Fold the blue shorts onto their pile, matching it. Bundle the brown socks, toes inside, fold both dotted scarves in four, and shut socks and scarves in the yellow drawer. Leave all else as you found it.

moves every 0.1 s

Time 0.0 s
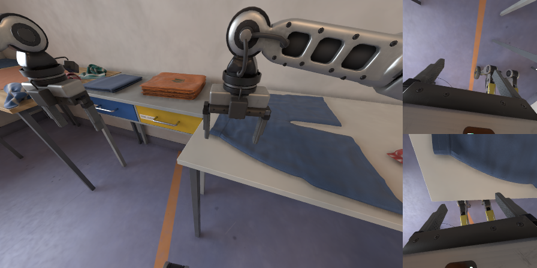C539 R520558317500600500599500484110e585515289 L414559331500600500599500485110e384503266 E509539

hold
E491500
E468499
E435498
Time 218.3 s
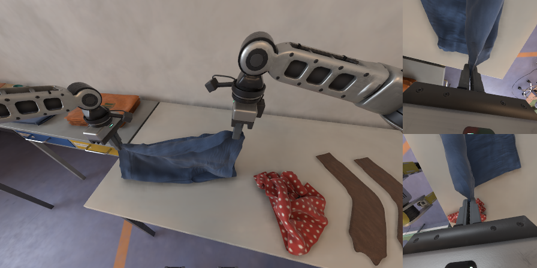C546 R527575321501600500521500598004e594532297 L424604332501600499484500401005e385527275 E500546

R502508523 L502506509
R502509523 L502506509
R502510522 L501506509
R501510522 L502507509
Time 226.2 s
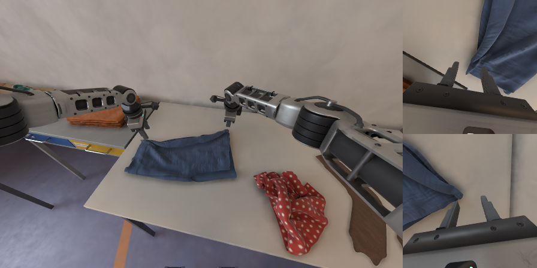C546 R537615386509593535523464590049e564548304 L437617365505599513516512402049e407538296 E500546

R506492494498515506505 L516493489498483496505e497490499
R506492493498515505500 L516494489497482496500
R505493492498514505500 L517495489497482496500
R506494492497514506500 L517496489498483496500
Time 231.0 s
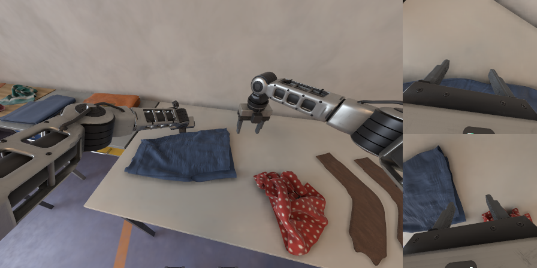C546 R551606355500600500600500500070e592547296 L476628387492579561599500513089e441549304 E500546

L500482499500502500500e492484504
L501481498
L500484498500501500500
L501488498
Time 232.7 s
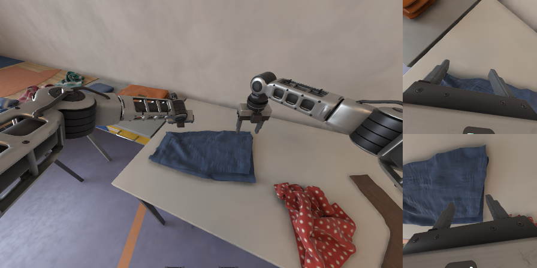C546 R550606356500600500600500500070e590547298 L476617386494579561600500509089e434542304 E500546

B497500534
R501500499 B499500515
R502500499 L502500501
hold
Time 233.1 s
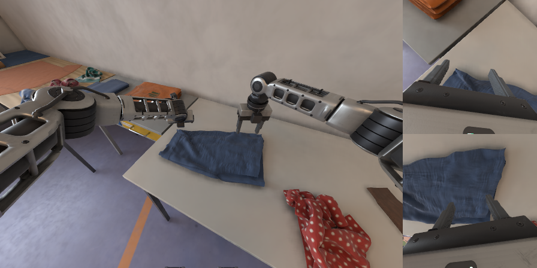C546 R551605355500600500600500500070e592547296 L477617386494579561600500509089e436542305 E500546

hold
hold
hold
hold
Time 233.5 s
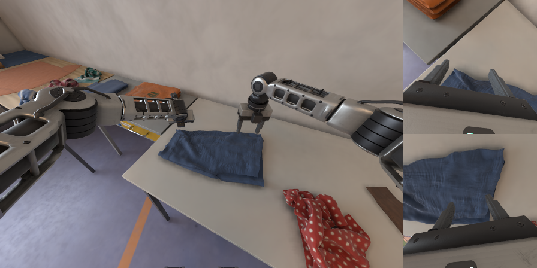C546 R551606355500600500600500500070e592547296 L477617386494579561600500509089e436542305 E500546

R500500501500498500500 L501499498
R500500501500495500500 L502498496499501500500
R499500502500492500500 L503497493498501500500
R499500503500489500503 L504496491497502500500
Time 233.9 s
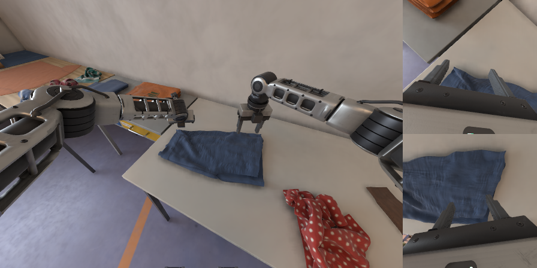C546 R551606356500600500600500507070e591547296 L478616384495580560600500508089e435541305 E500546

R499500503500486500500 L504495489496502500500
R499500503500485500505 L505495488496502500500
R498500503500485500500 L506496488496502500500
R498500504500485500500 L506496488496502500503
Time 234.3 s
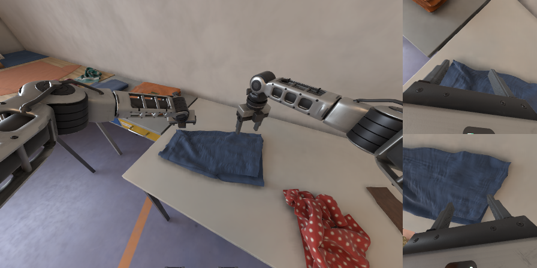C546 R550606357500600500596501528075e590546297 L480614379496583556600501505089e433538305 E500546

R498500504500485500500 L506496488496502500500
R498499503500486500503 L506497488496502500500
R498499503501486500500 L506497488497502501500
R497500503501485500500 L507497488497502501500
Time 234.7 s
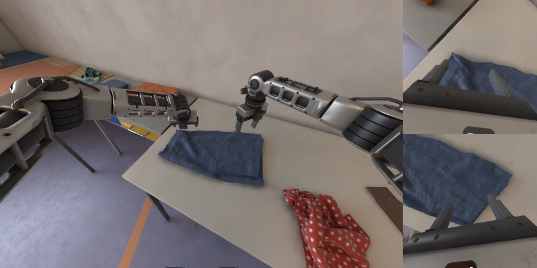C546 R549606359500600500588500548078e588546298 L482613374498586551600501502092e432537305 E500546

R497500503500485500500 L507497489496502500500
R497500503500485500503 L507498489496502500500e502494501
R498500503500485500500 L507498488496502500500
R497500503500485500500 L508498488496502500500
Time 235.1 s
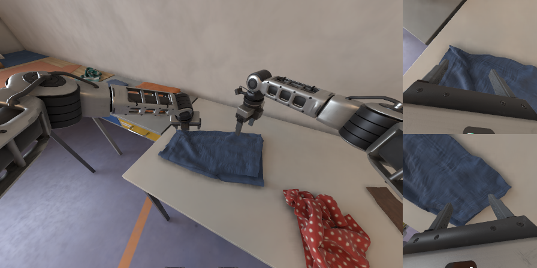C546 R548606360500600500574500567081e586546299 L486612369499589546600502499092e432534305 E500546

R497500503500485500500 L507498489496502500500
R497500503500486500503 L507499488496503500500
R497500503500486500500 L507499488496502500500
R496500503500485500500 L507499489496502500500
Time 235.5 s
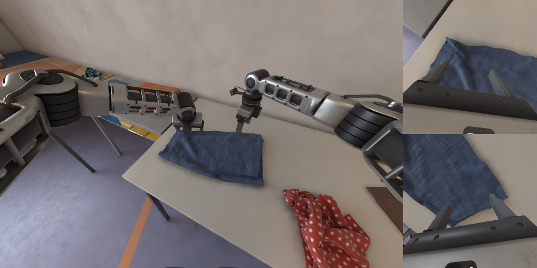C546 R547606361500600500558500582084e584546300 L488611364500591541600502496092e432534305 E500546

R496500503500485500500 L508499489496502500500
R496500503500485500503e495496503 L508499489497502500500
R497500503500485500500e496496502 L508500489497502500500
R497500503501485500500 L508500489496502500503
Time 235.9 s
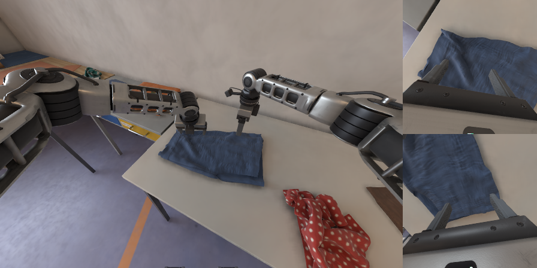C546 R545606363500600500538501593087e582544301 L492611359502593537600501493092e433533306 E500546

R496500502500485500500 L508500489496502500500
R495500502500485500503 L508500489496502501500
R496500503500486500500 L508500489496502501500
R496501503500486500500 L509500489496502500500
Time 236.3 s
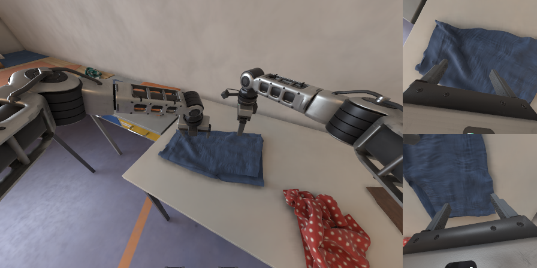C546 R543606364500600500516500599090e580544302 L495610355502595531599502489095e435533306 E500546

R496500503500485500500 L509500489496502500500
R496500502500485500504 L508500490496502500500e506497501
R496500502500485500500 L508500490496502500500
R495500503500485500500 L509500490497502500500
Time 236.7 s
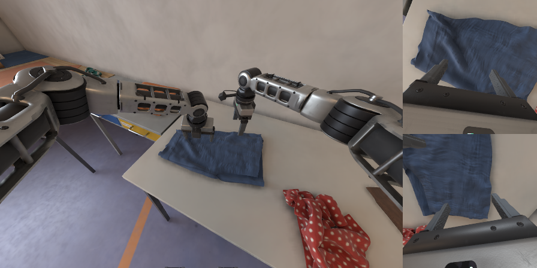C546 R542606365500600499496501600094e577544302 L499611351503597526599501487095e437533306 E500546

R495500503501485500500 L509501490497503500500
R495500502501485500500 L509501490496502500500
R496501502500485500500 L509500490496502500500
R495501503500483500500 L510500490496503501500
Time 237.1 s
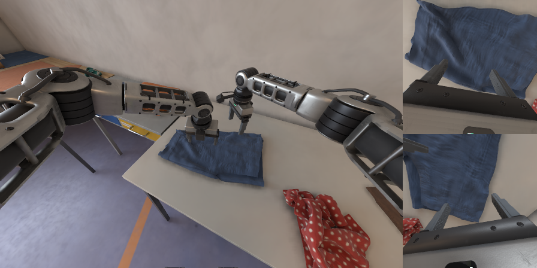C546 R540606366500600500471500596094e575544303 L503611346503598520599500483095e439534306 E500546

R495502503500482500500 L509501489496503501500
R495503502500482500500 L509503490496503501500
R494504502500481500500 L510504490496503501500
R494505502500481500500 L510504490496503501500
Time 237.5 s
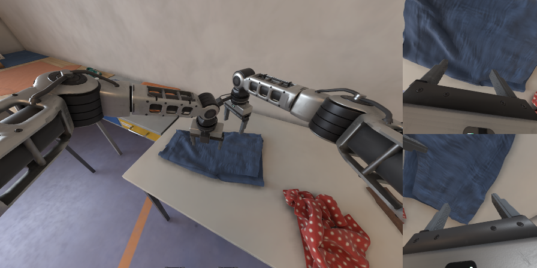C546 R537607367500600500449500586094e571545304 L507612342503599515598500479095e443535307 E500546

R494506502500481500500 L510505490496502501500
R493507502500481500500 L510506490496503501500
R493507502500481500500e491499501 L510506490496503501500
R493508502501481500500 L510506491496503501500
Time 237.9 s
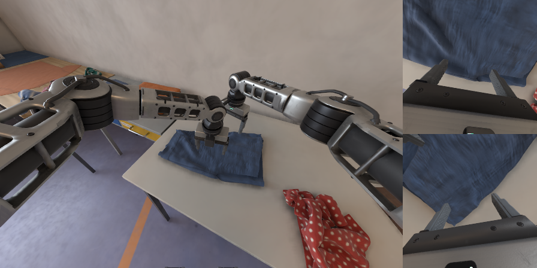C546 R535610368500600499426500568094e567545304 L511614337501600509597501475095e447537306 E500546

R493507502501481500500 L511507491496503501500
R493508501500482500500 L511507490496503500500
R494507502500483500500 L509506491497502500500
R495506502500486500500 L508505493498502501500
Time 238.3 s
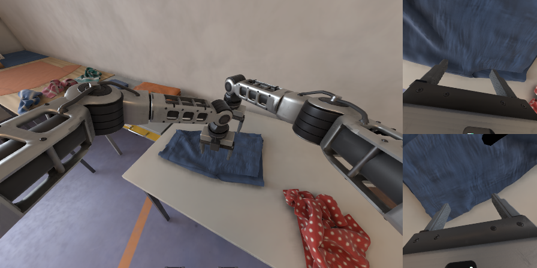C546 R531613368500600500409500542094e563546305 L516617333501600502595500470095e452540306 E500546

R496504501500490500500 L506504495498501501500
R497503500500493500500 L504503497498501500500
L502502499
hold
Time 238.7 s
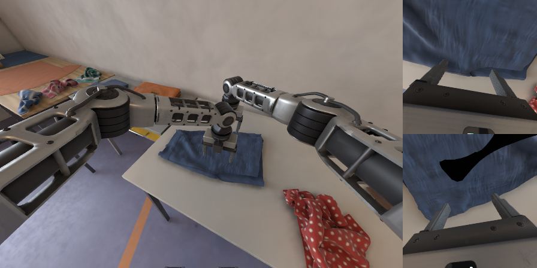C546 R530615369500600500405500531094e561547305 L518618331500600500595500469095e454541305 E500546

hold
hold
R500502501 L499502500
R500509501e500508500 L499509500e501505500
R500517500e502517500 L500517500e501514501
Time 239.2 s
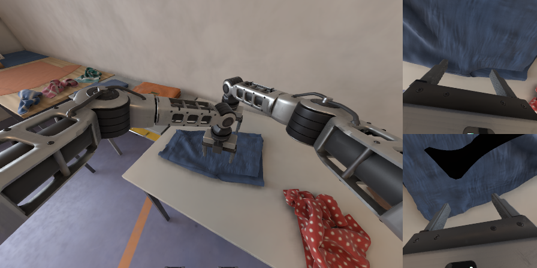C546 R530615369500600500405500531094e560547305 L518619331500600500595500469095e454541306 E500546

R501522500e502522500 L501521500e501521500
R500519500e501519500 L500519500e500520500
R500513500e500514500 L500514500e500514500
R500505500
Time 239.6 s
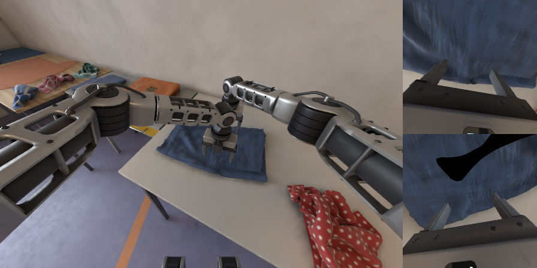C546 R530614369500600500405500531094e561546305 L518618331500600500595500469095e454540305 E500546

hold
hold
R500501500
hold
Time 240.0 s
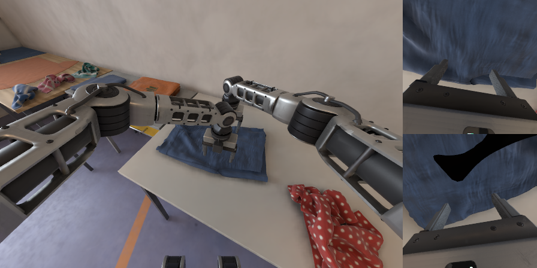C546 R530614369500600500405500532094e561547305 L518618331500600500595500469095e454540305 E500546

R500501500
R500503499 L499501499
R500507499 L499502498
R500511499 L499504498
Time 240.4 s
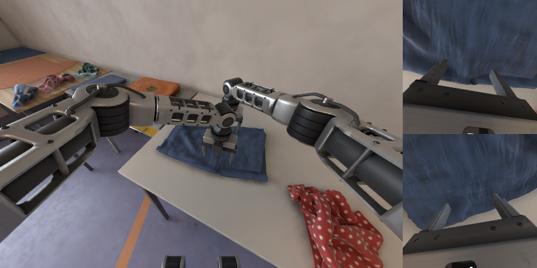C546 R530616368500600500405500532094e561547304 L518619331500600500595500469095e454540306 E500546

R499513499 L499506498
R499514500 L499508498
R500514500 L500509499
R500512500 L500509500
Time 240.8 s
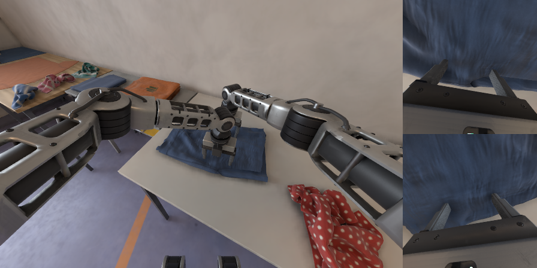C546 R530621368500600500405500532094e558550304 L517622330500600500595500469095e454542305 E500546

R500510500 L500508500
R500507500 L500506500
R500504500 L500504500
hold
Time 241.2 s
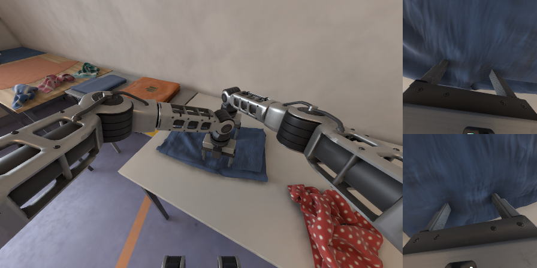C546 R530624368500600500405500531094e556551304 L517624330500600500595500469095e455544305 E500546

L500502500
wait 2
R500502500500500500493 L500501500500500500490
L500501500500500500490
hold
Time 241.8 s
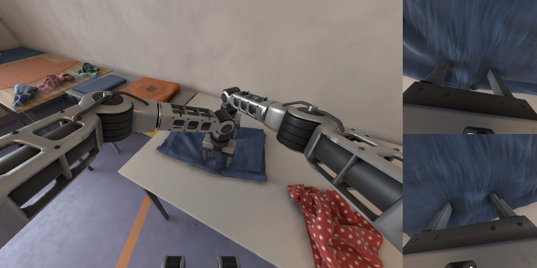C546 R530624368500600500405500531088e556551304 L517624330500600500595500469086e455544305 E500546

L500501499500500500503
R500502500500500500492 L500501499500500500494
L500501500500500500490
hold
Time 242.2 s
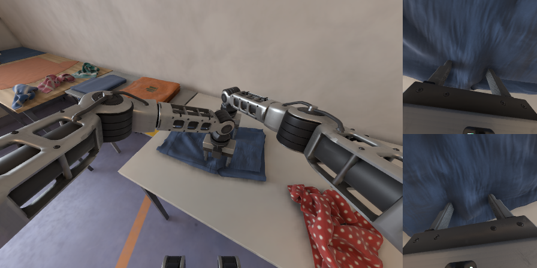C546 R530624368500600500405500531080e556551304 L517624330500600501595500469079e455544305 E500546

hold
R500502500500500500493 L501501500499500500494
hold
hold
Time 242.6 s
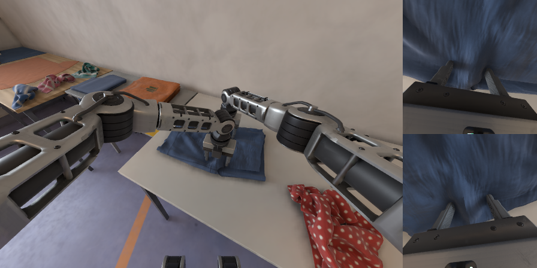C546 R530624369500600500405500531073e556551304 L517624330500600500595500469073e455544305 E500546

L500501500
R501502499500500500492 L500501500500500500492
hold
hold
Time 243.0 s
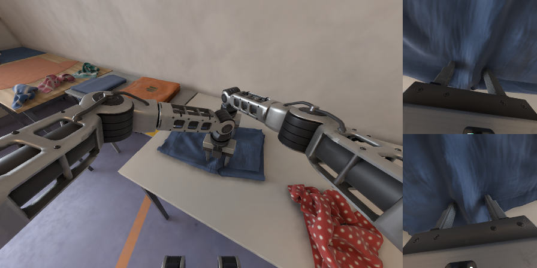C546 R530624368500600501405500531065e557551304 L517624330500600500595500469065e455544305 E500546

hold
R500502500499500500492 L500501500500500500492
hold
hold
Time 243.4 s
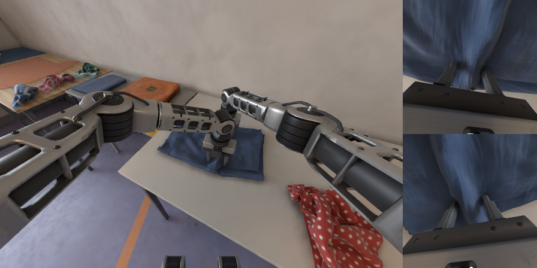C546 R530624368500600500405500531057e556551304 L517624330500600500595500469057e455544305 E500546

hold
R501501500500500500493 L500501500500500500493
hold
hold
hold
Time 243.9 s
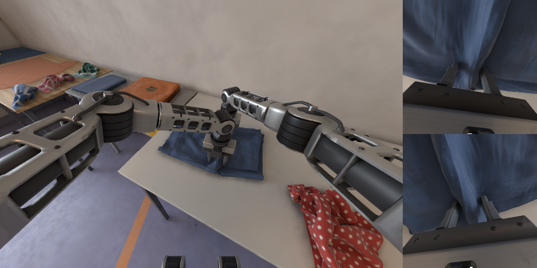C546 R530624368500600500405500531050e556551304 L517624330500600500595500469051e455544305 E500546

R500502500500501500492 L500501500500500500492
hold
R500501500500500500500
hold
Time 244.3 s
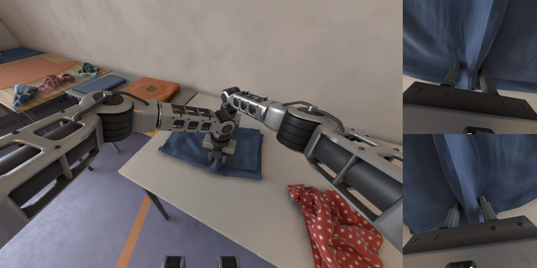C546 R530624368500600500405500531043e556551304 L517624330500600501595500469043e455544305 E500546

R501501500500500500493 L500501500499500500493
hold
hold
hold
R500502500500500500492 L500501500500500500492
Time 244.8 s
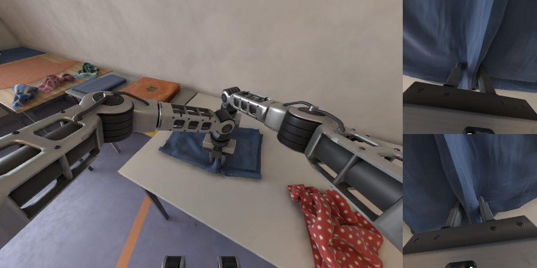C546 R530624368500600500405500531036e556551304 L517624330500600500595500469036e455544305 E500546

hold
R500501500
hold
R500501500500500500493 L500501499500500500492
hold
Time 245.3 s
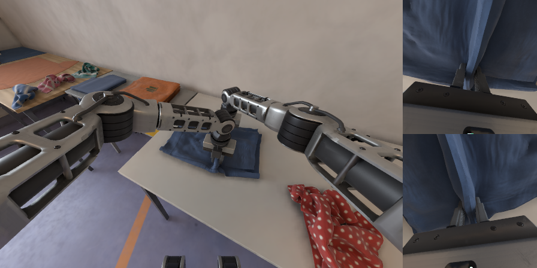C546 R530624368500600500405500531021e556551304 L517624330500600500595500469021e455544305 E500546

L500501500
R500501500500500500492 L500501500500500500493
hold
hold
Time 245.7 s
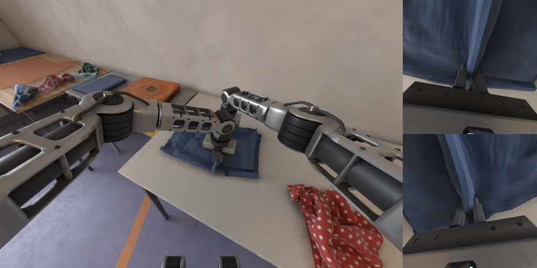C546 R530624368500600500405500531014e556551304 L518624330500600500595500469014e455544305 E500546

R500502500500500500494 L499501500500500500494
hold
R501502500
R501501500499500500495
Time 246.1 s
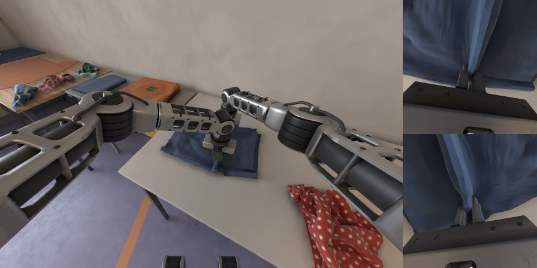C546 R530624368500600500405500531011e557551304 L518624330500600501595500469008e455544305 E500546

R501501500499500500495
R500502500500500500495
R501502500500500500495
hold
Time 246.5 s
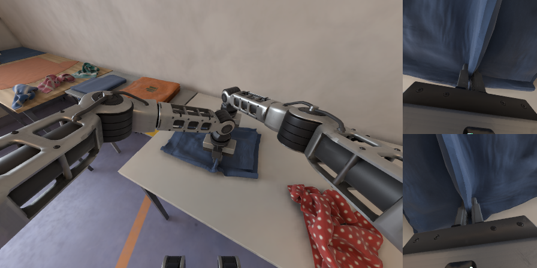C546 R530624368500600500405500531009e556551304 L517624330500600501595500469008e455544305 E500546

hold
hold
hold
hold
hold
hold
hold
hold
L500501500
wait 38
R501497500 L500496500
R501491500 L499490500
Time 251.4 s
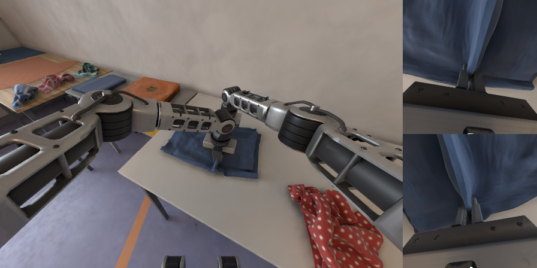C546 R530623368500600500405500531008e557551303 L517623330500600500595500469008e455543305 E500546

R500483500 L500483500
R500477501 L500477500
R500472501 L500473500
R500469500 L500470501e498481503
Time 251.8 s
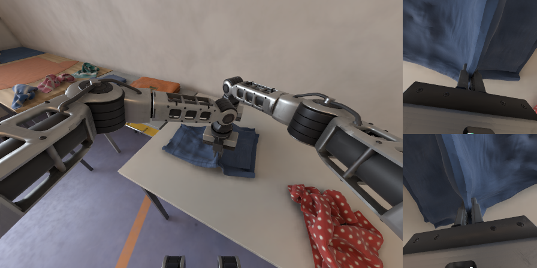C546 R530613368500600500405500531008e561547304 L517613330500600501595500469008e453538306 E500546

R500469500501500501500e514483503 L500469500500500501500
R500469500 L499469499500500502500
R499469499 L499469499500500502500
R498470499500500502500 L499470499
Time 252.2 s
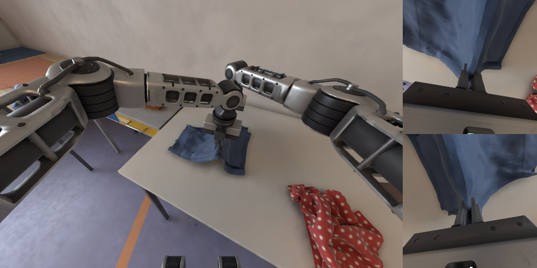C546 R530599368499600501405498531008e566541305 L517599330498600501595502469008e452530306 E500546

R498470500 L499470499500500502500
R499469499501500502500 L498470499
R498469498 L498469499500500502500
R498469499500500502500 L498469499
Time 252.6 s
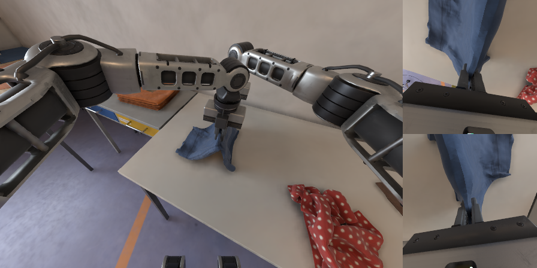C546 R529586367496600502405496531008e569535305 L516586330495600501595505469008e451523306 E500546

R498470499500500502500 L498470498501500502500e500482498
R498469498 L497470498e499479497
R497469498501500501500 L498469498500501502500
R496469498501500502500 L497469497
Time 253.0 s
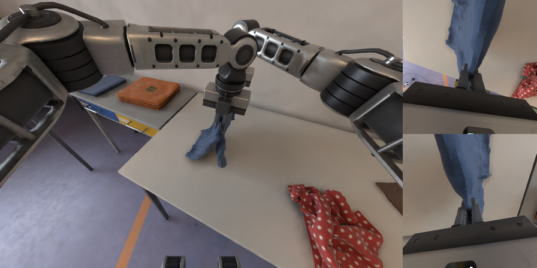C546 R528573367494600503405493531008e570529305 L515573329493600502595507468008e451515305 E500546

R497470498 L497470497500500501500
R497471497500500502500 L497471498501499502500
R496473498e498484498 L497473498
R498477498 L498478498500500501500
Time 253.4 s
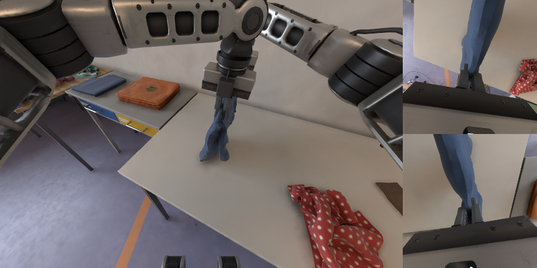C546 R526561366491600503405491531008e570523305 L514561328491600503595510469008e451509304 E500546

R498483498500500501500 L498484498500500501500
R498489499 L499489498
L499494499
R500498500
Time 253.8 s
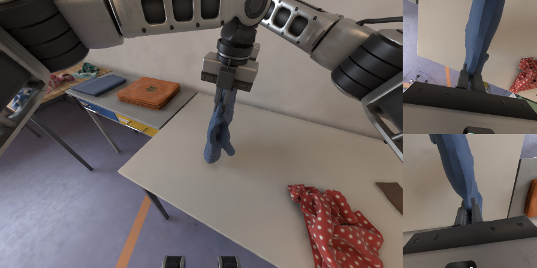C546 R526557365491600503405490531008e569520305 L513557327490599503595510469008e451507303 E500546

hold
hold
hold
hold
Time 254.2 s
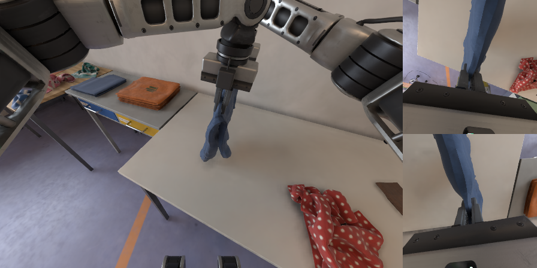C546 R526557365491600503405490531008e569520305 L513557327490599503595510469008e450507303 E500546

hold
hold
hold
hold
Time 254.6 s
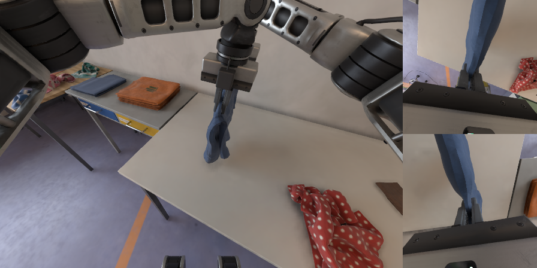C546 R526557365491600503405490531008e569520305 L513557327490599503595510469008e450507303 E500546

hold
hold
hold
hold
